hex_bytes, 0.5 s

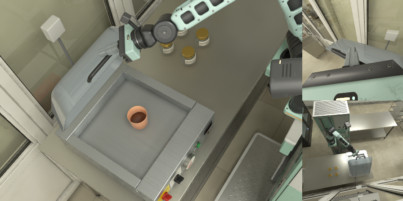R -260 887 682, -94 34 -6, -6 0 100, 0. Camera 1469, -10 87 49, 99 12 0

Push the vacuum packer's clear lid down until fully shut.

34D4F458F7A974082EFFF
